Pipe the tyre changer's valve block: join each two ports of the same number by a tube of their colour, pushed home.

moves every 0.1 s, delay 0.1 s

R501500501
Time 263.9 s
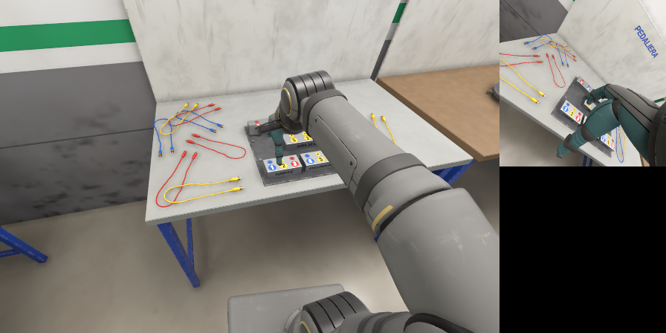C546 R513591353500600500490500599081t513490603i518589604m503590605e538550251 E494546

E506504
E519511
E528516
E525514
hold
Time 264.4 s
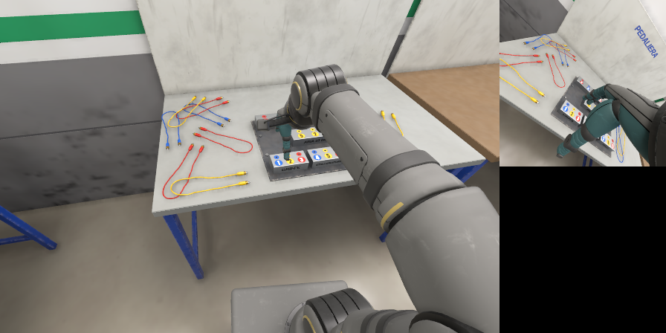C548 R520590352500600500495500600081t513490603i518589604m503590605e539549249 E497548

hold
hold
hold
hold
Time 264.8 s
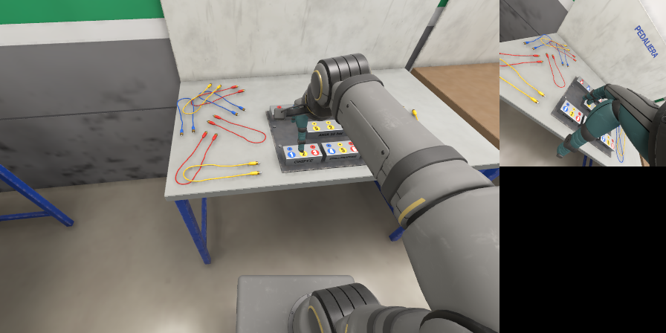C550 R526590351500600500501500600081t513490603i518589604m503590605e540549247 E500550

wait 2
Ri499500500m500496500
Ri498500500m500476497
Ri496500500m501455480
Ri496500500m501454466
Rm501470461
Rm500488474
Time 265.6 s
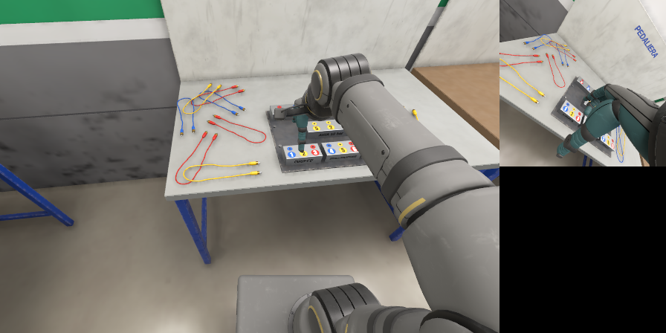C550 R526590351500600500501500600064t513490603i514589604m504543582e540549247 E500550

hold
Rm501499496
hold
B506502502
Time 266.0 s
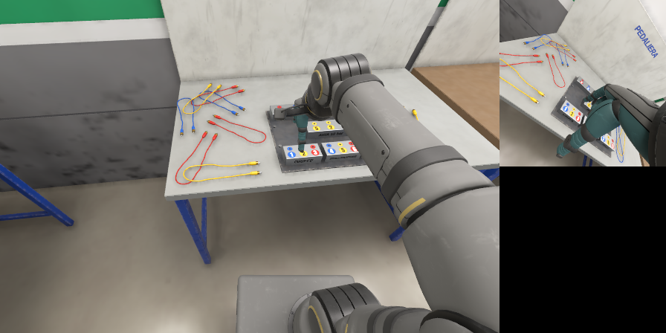C550 R526590351500600500501500600060t513490603i513588604m505536563e540549247 E500550

B516506505
B529511508
B541516512
B551520515
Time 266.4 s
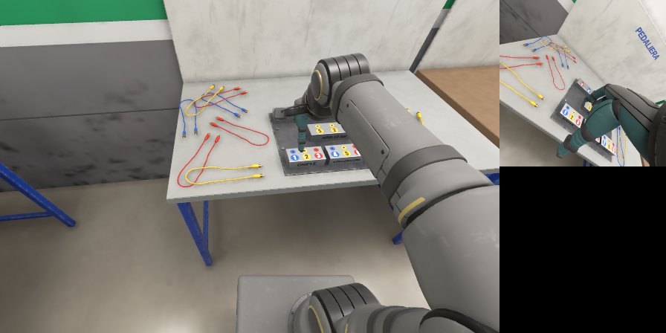C550 R526590351500600500501500600060t513489603i513588604m506536563e539549248 E500550

B558522517
B561523518
B562524518
B560524518
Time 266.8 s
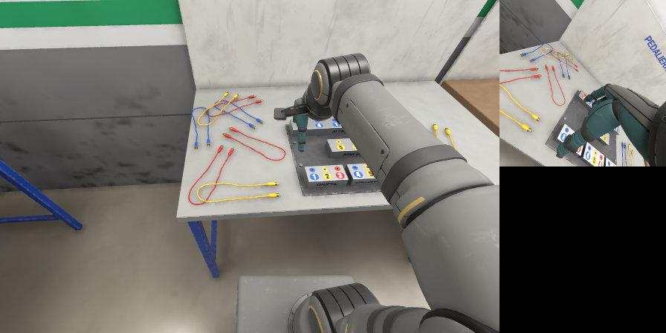C550 R526590351500600500501500600060t513489603i513588604m506536563e540549247 E500550

B555521516
B547518514
B537514511
B526510508
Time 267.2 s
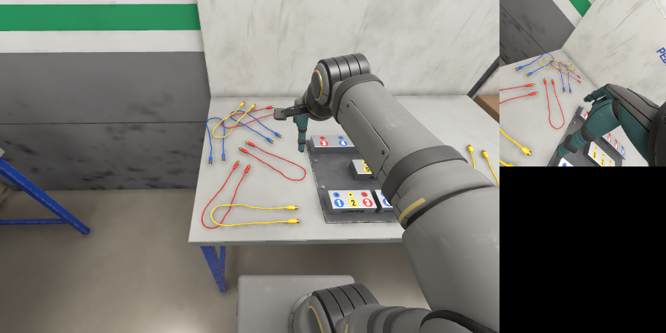C550 R526590351500600500501500600060t513489603i513588604m506536563e540549247 E500550

B513505504
hold
hold
R501499499
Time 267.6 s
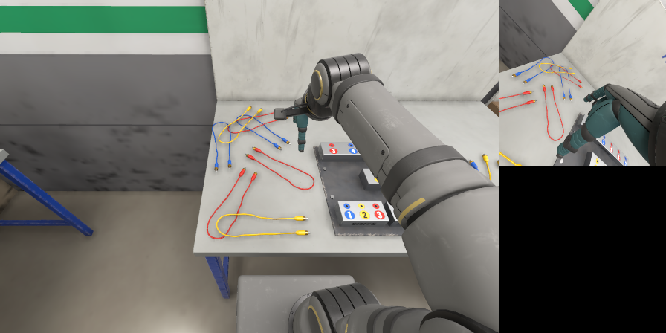C550 R526590351500600500501500600060t513489603i513588604m506536563e540549247 E500550

hold
hold
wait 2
R501501500499499499500
R501504500498496497500
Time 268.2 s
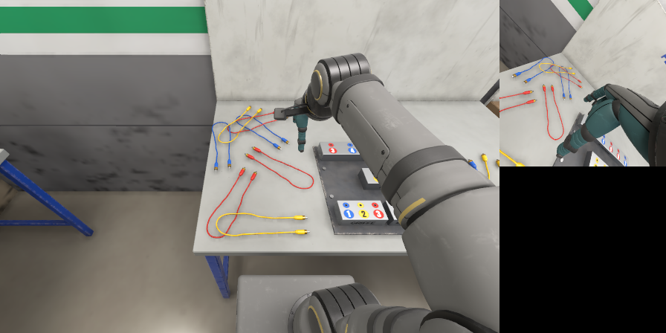C550 R526590351500600500501500600060t513489603i513588604m506536563e540549247 E500550

R501510498495492492500
R501517496491485487500
R501523494486478481500e493497516
R501529492482471477500e491496521
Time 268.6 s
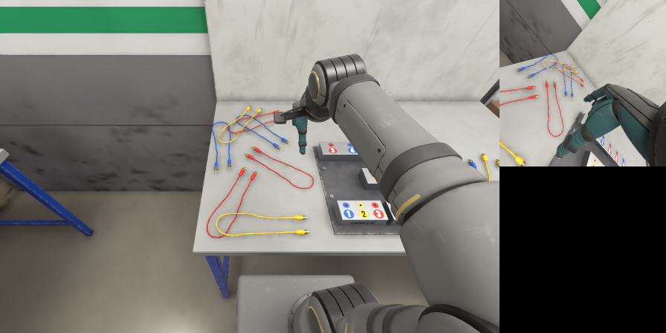C550 R526592350507600496494504600060t513489603i513588604m506536563e540548249 E500550

R503533489477464474500e489496525
R504536486473457473500e491497529
R506537485469450473500e492498533
R507537484465444475500e493500537
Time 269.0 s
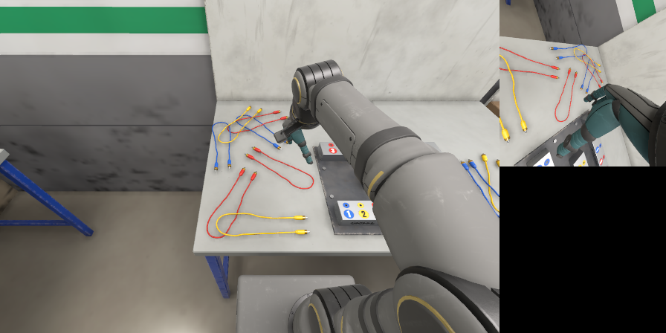C550 R528601346536592483465530589060t513489603i513588604m506536563e537547256 E500550

R507536483461439479500
R507534484458436484500
R506531484456433489500
R506529486455433495500
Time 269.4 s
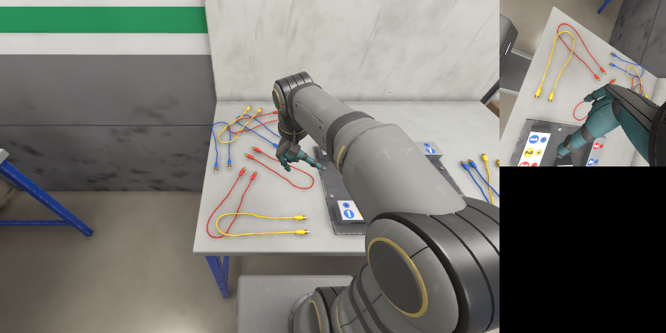C550 R531612341568572483437568537060t513489603i513588604m506536563e535547267 E500550

R504527487454434502500e503508541
R502525488454436508500e506510540
R501522489455440513500e509511538
R499519490457445516500e509512534
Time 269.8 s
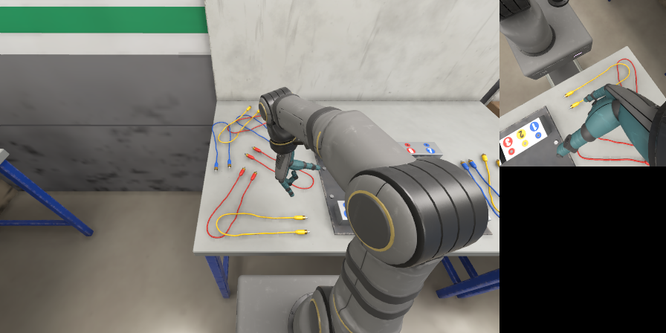C550 R533620337575566502441568456060t513489603i513588604m506536563e535550280 E500550

R498517490461451518500e509512531
R497514492465458519500
R497511492469464519500
R497509494474471517500
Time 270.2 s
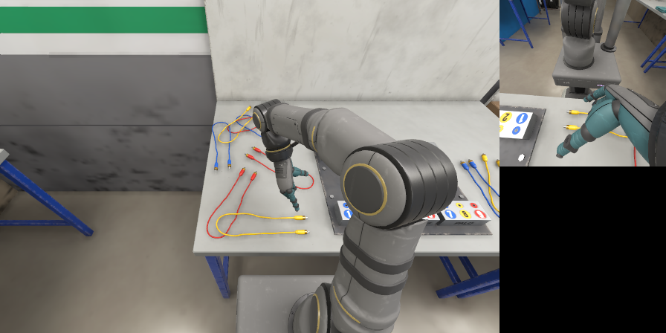C550 R531627334558581508471530409060t513489603i513588604m506536563e538553289 E500550

R497506495480478514500
R498504497486485510500
R499502498
hold
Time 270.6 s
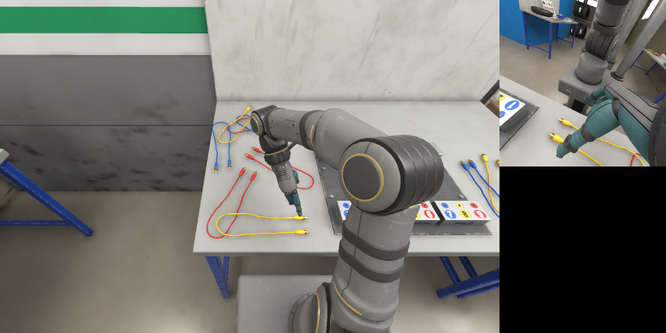C550 R530629332543590501495503400060t513489603i513588604m506536563e540556294 E500550

hold
hold
R498513500500500498500t500501500i500499500
R494525500500500495500t500506501i500493500
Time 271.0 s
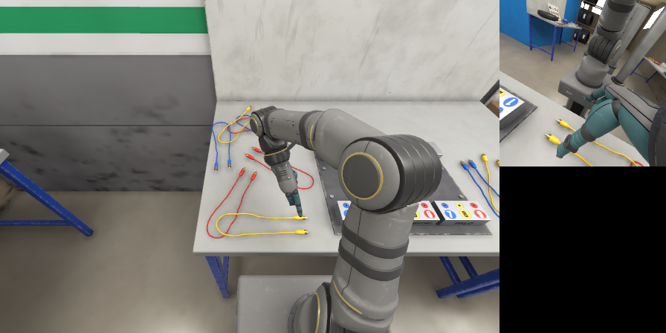C550 R529630332541591499499500400060t513489603i513588604m506536563e540556295 E500550

R492533500500500489500t500509499i499488493
R491533500500500483500t500513495i500489491
R492531500500500478500t500514488i500489486
R493530500500500476500t500511488i501490491
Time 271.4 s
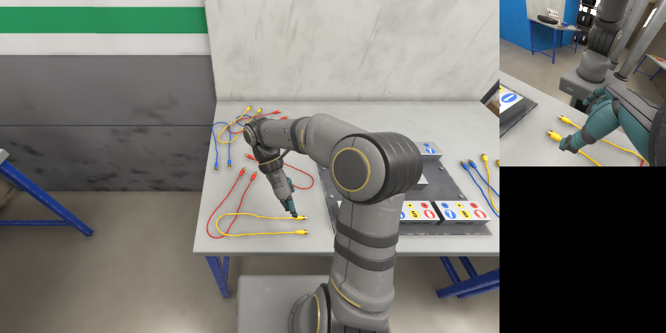C550 R528638332549587499498500400044t513499603i513575600m506536563e538560301 E500550

R495532500500500476500t500510491i500490495
R498534500500500479500t501510496i501492499
R503534500500500485500t500502498i500499499
R507530500t500502499i500498500
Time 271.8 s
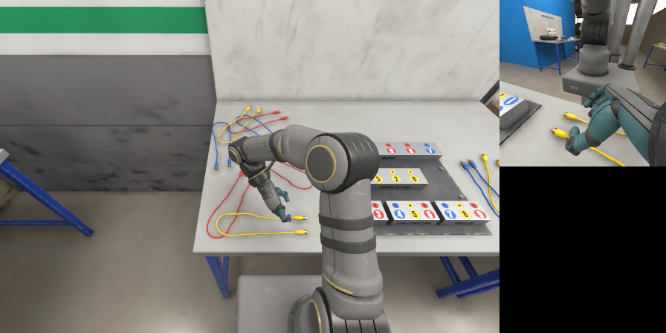C550 R526647332569572499498500400025t513512591i513563592m506536563e532569310 E500550

R508521500t500503499i500498500
Rt500503500
Rt500503500
Rt500500499i500498500
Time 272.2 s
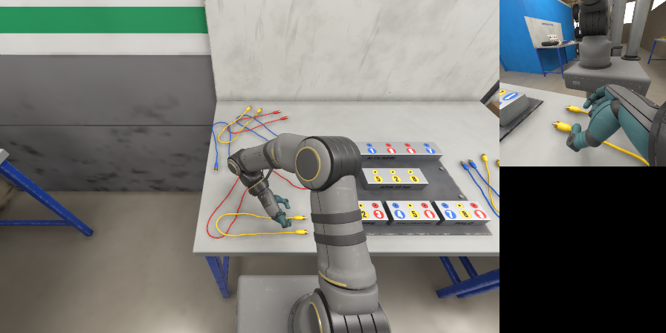C550 R528655332574567498498500400020t513516590i514561591m506536563e530574314 E500550

Rt501503499i501495498m500500498
Rt500499500i500499500m499500500
Rt501501500i500502500
Rt500500501m500500501
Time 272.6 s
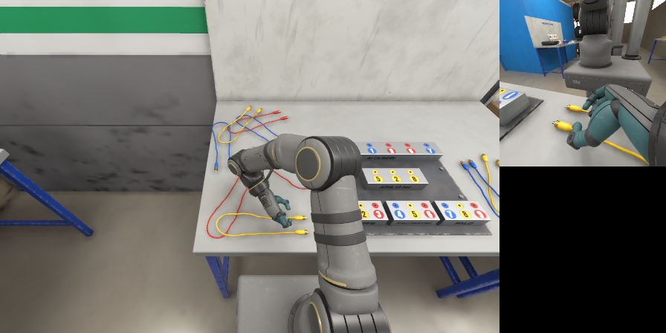C550 R529655332574567499498500400016t514518590i514557590m505536562e530574314 E500550

hold
hold
hold
R508504502
R515509504
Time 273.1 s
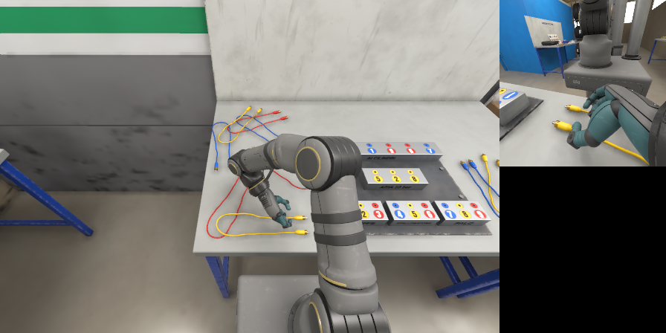C550 R529655332574567499498500400018t514518591i514561591m505536562e530574314 E500550

R519515505500499499500
R518518505
R513519504
R508517503501500500500
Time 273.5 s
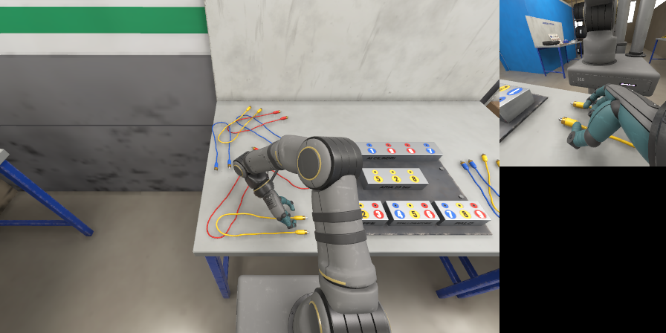C550 R533659333575567499499500400018t514518591i514561591m505536562e532576316 E500550

R504512501
hold
R501502500
hold
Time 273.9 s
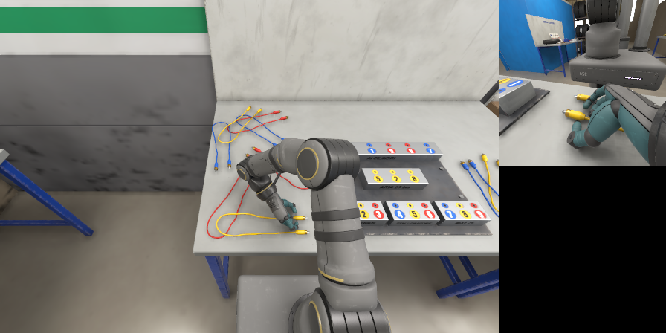C550 R535663334575566499499501400018t514518591i514561591m505536562e532578317 E500550

hold
R501500500
R501501500
hold
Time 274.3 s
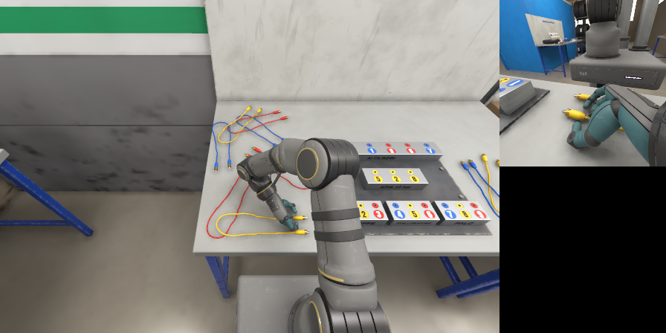C550 R535663334575567500499501400018t514518591i514561591m505536562e532578317 E500550

hold
hold
R500501500
hold
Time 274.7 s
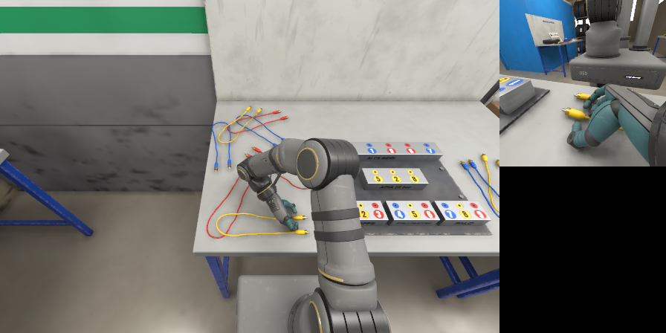C550 R535663334575567500499501400018t514518591i514561591m505536562e532578317 E500550

hold
hold
hold
R501501500
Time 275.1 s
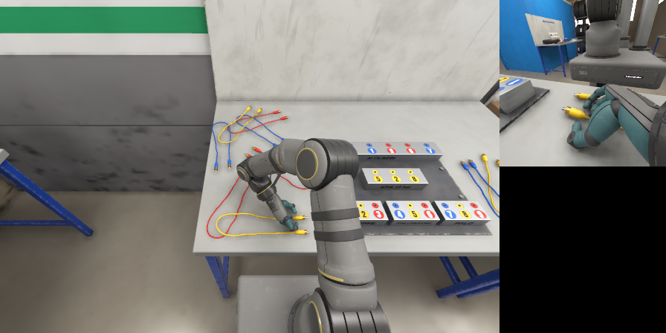C550 R535664334575567500499501400018t514518591i514561591m505536562e532579317 E500550

hold
hold
hold
Rt500502500i500498500
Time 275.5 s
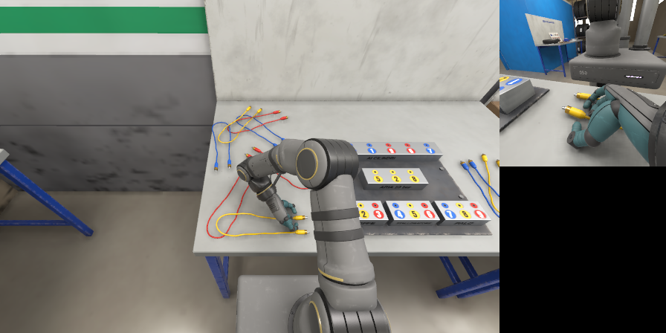C550 R535664334575567500499501400018t514518591i514561591m505536562e532579317 E500550

Rt500505500i500495501
hold
Ri501495500
Ri501495500
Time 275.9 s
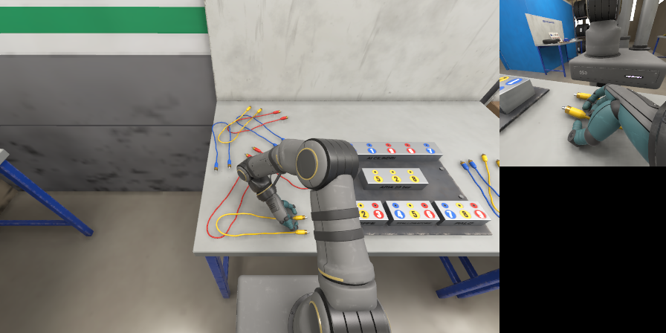C550 R535664334575567500499501400013t514521591i514557592m505536562e532579318 E500550

Rt501501500i501494500
Rt500502500i500495500
Rt500503500i500495500
Rt500503500i500495500
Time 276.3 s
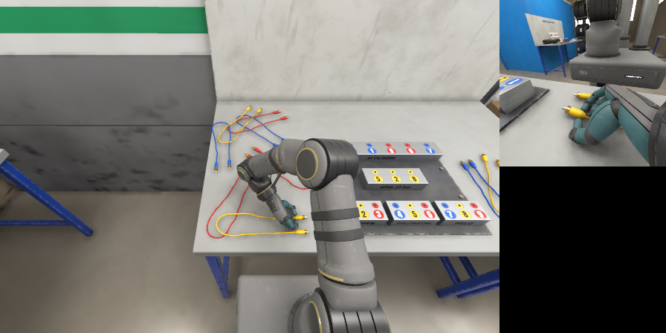C550 R535664334575567500499501400007t514524591i515551592m505536562e532579317 E500550

Rt501504500i501495500
Rt500499499i500499499
Rt501504498i501495497m500500499
Rt501509495i502490494m500500497
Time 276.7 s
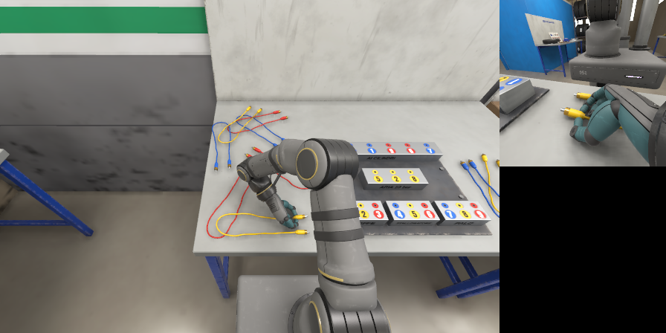C550 R535664334575567500499501400005t514525591i515549592m505536562e532579318 E500550

Rt502513494i503488493
Rm500500497
R500493500m500500497
R500484500i502489494
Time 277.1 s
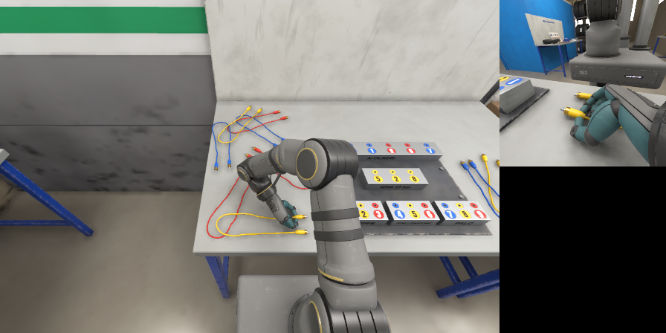C550 R535664334575567500499501400002t515527590i515547591m505536559e532579318 E500550

R500471500m500500497
R501461500t501508496i502491495
R501457500t500505498i500494497m500500497
R501458500
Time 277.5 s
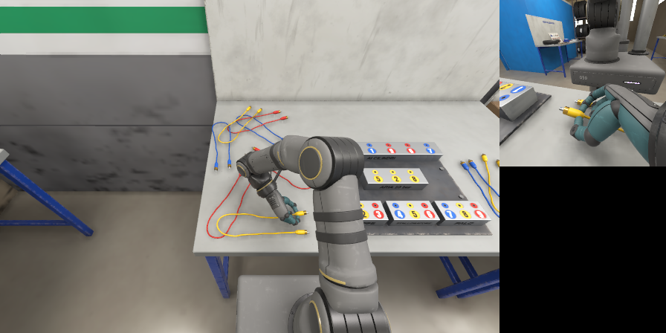C550 R535656334575567500499501400003t515527590i517547592m506536556e533573313 E500550

R501469500m500500498
Rm500501498
R501492500
hold
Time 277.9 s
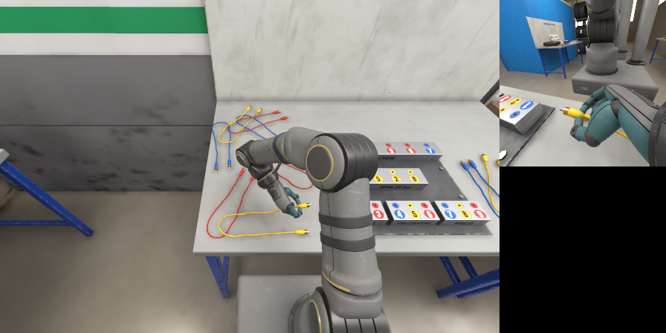C550 R535647334574567500499501400003t515526591i516547592m506537554e533569310 E500550

hold
hold
R501512500
R500525500
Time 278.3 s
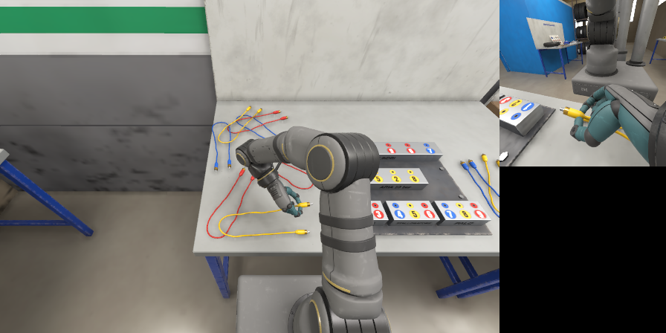C550 R535646334575567500499501400003t515526591i516547592m506537553e533569310 E500550

R500537500499500500500
R500542500
R500540500
R501534500t500504498i501496498
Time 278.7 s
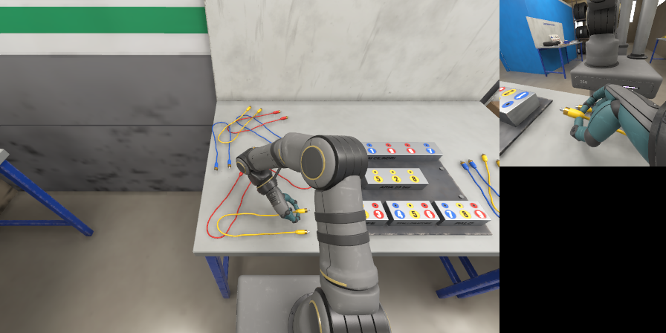C550 R535657333575566499499500400003t515526591i516547592m506537553e533574314 E500550

R501522500t500501499i500498499
R501512500t500499500i500501500
R500504500500500501500t500499500
R500501500t500498500i500502500
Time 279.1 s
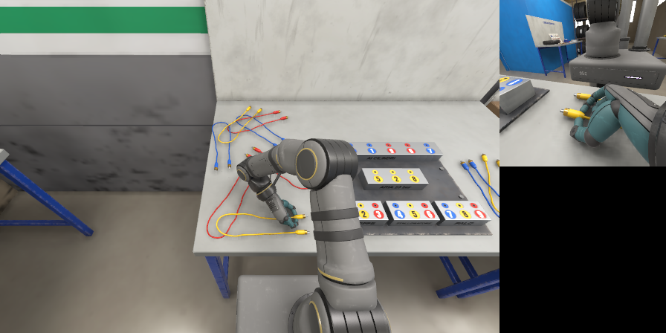C550 R535664333575566499499500400005t515525591i515548592m506537553e532579318 E500550

Rt500497500i500502500
Rt500494500i499508499m500500501
Rt499491500i498512499m500499505
Rt499495500m500500506
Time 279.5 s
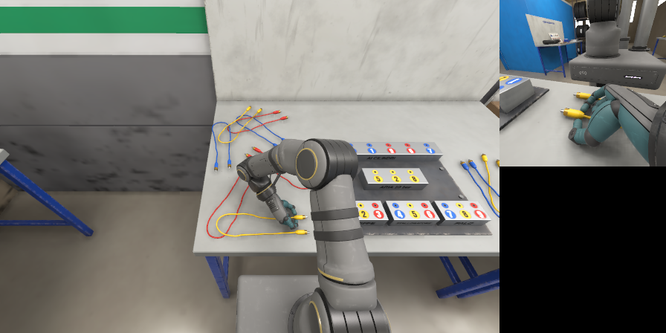C550 R535664334574567499499500400011t515521591i515553592m506537553e532579318 E500550

Ri499506500m500500506
R499498500m500500505
R491491500m500500504
R482483500m500500504
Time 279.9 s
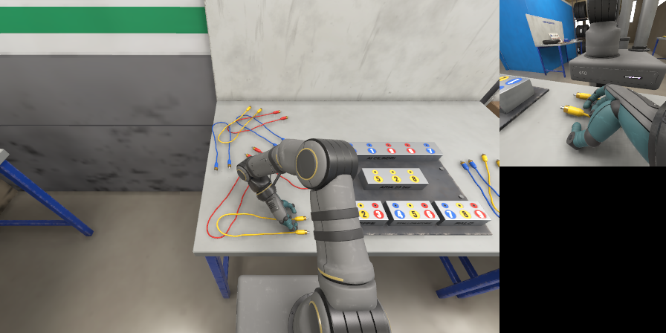C550 R534663333574567499499500400019t514517591i514561591m506537561e532579317 E500550

R477478500t500501500
R477478500m500500501
R483484500
hold
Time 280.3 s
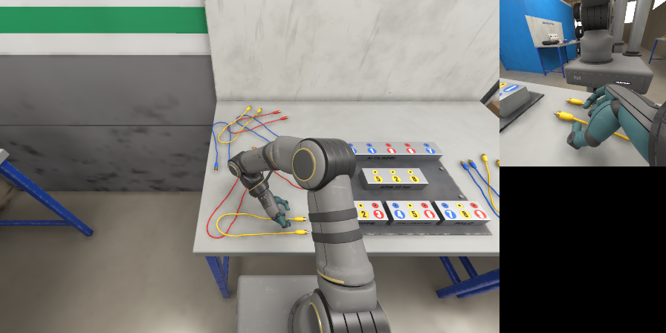C550 R527657334574567499499500400018t514518591i514561591m506537563e529577316 E500550

hold
hold
hold
R510502498
R520505496500499500500
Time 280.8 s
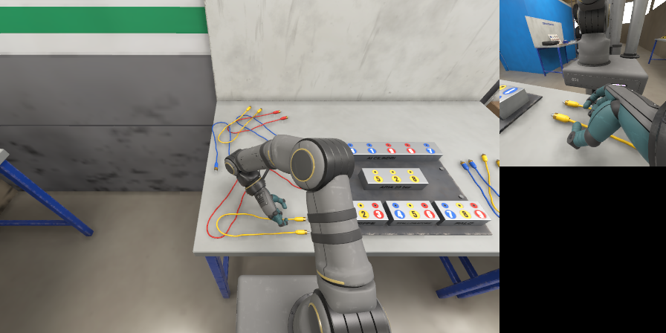C550 R526656334574567499499500400018t514518591i514561591m506537563e529577316 E500550

R528508494
R529511494500498500500
R522514495
R514515497
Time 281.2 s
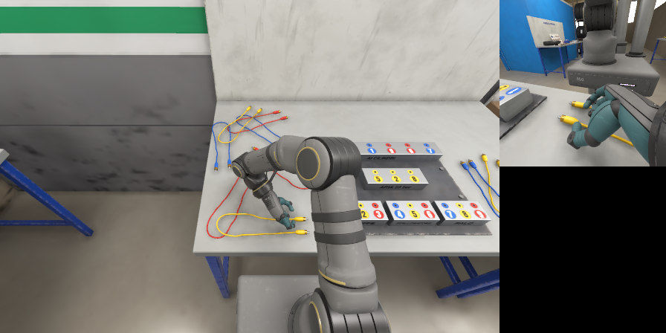C550 R533658332574567500500500400018t514518591i514561591m506537563e532575315 E500550

R507512498
R503507499
hold
R502503500501500500500
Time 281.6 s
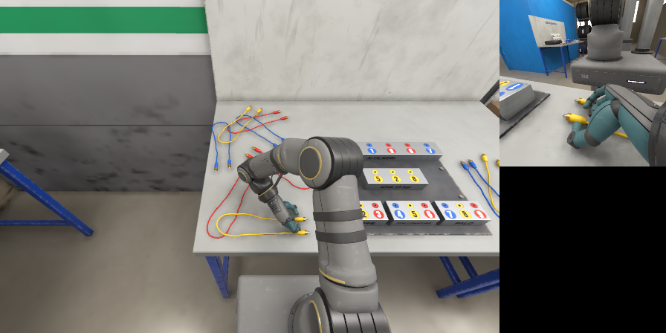C550 R536662331574567500501499400018t514518591i514560591m506537563e533576316 E500550

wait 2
R502501500
R502500500t500502500i499498501
Rt501505500i500496501
hold
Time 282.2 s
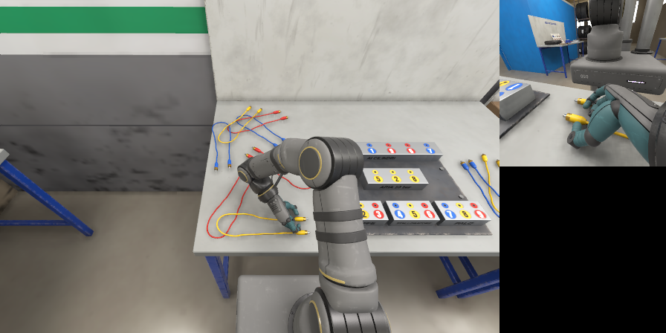C550 R536662331574567500500499400016t514520591i514559591m506537563e533576316 E500550

Ri500495500
Rt500502500i500495500
Rt500502500i501495500
Rt500502500i501495500
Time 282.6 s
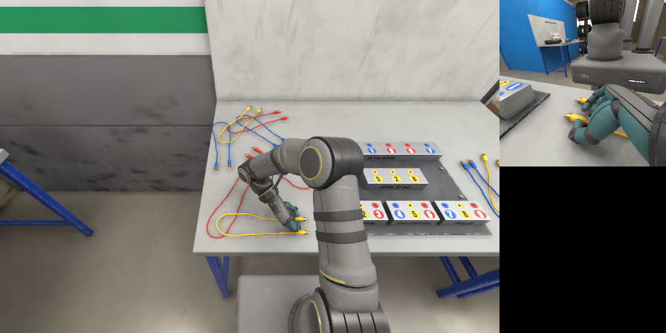C550 R536662331575567500501500400009t515523591i515554592m506537563e533576316 E500550

Rt500503500i501495500
Rt500503500i500495500
Rt500503500i500495500
Rt500503500i500495500
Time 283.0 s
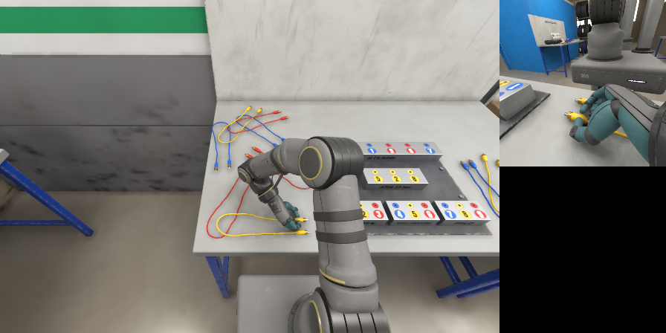C550 R536662331575567501501500400004t515526591i515548592m506537563e533576316 E500550

Rt500499499i500499499
Rt500504497i501495497m500500498
Rt501508495i502492494m500500497
R500499500t501512494i502490493
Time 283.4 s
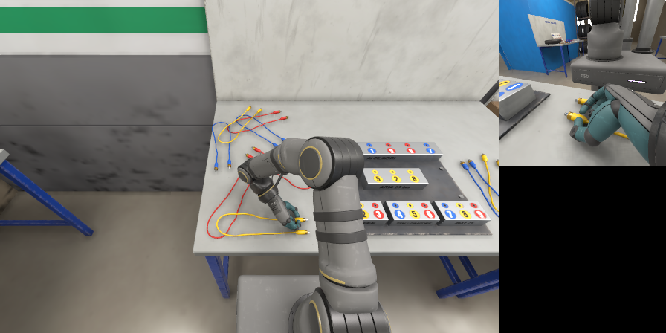C550 R536662331575567501501500400003t515526591i515547592m506537562e533576316 E500550

R500493500m500500497
R500486500i501492496m500500497
R501474501t501507498i501494498
R501466500t500498503i499502504m500500504
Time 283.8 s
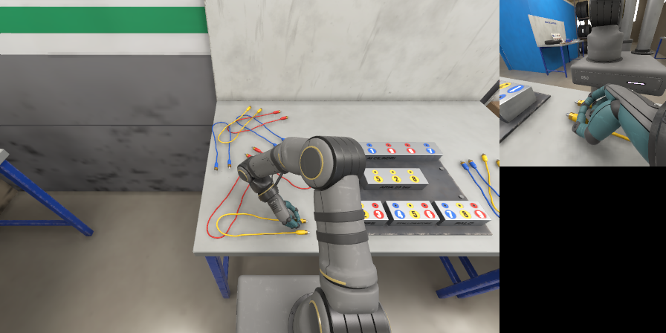C550 R536659331574567501501500400000t515532588i517541589m506537558e533574314 E500550

R501462500t500502503i500501503
R501464500t500503502
R501474500t500505500
Rt500502499i500497499
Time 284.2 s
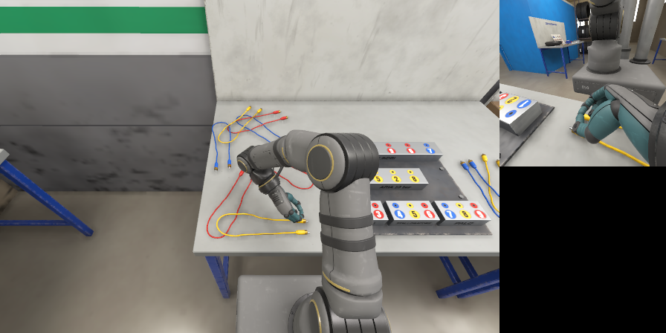C550 R536648331574567501501500400000t515533591i516543592m506537562e534568309 E500550

Rt500502498i500497498m500500498
Rm500500497
hold
R501504500m500500497
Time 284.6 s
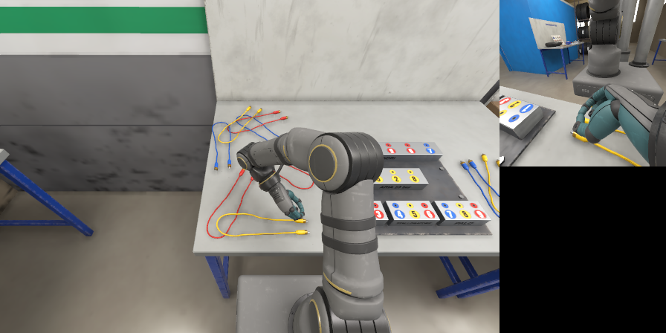C550 R536646331574567501501500400000t514533591i516542591m506537561e534567309 E500550

R501513500
R501522500m500500498
R501528500
R501531500
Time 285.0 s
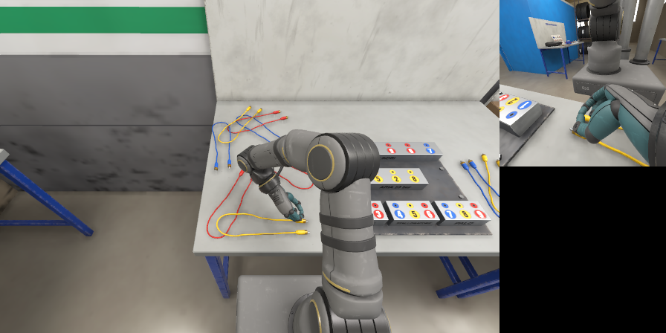C550 R536650331575567501501500400000t514533590i516542591m506537558e534569310 E500550

R501531500
R500526500t501500501i500501501
R500513500500500501500t501488509i498513510m500500501
R500503500t499472514i496532515m500499503
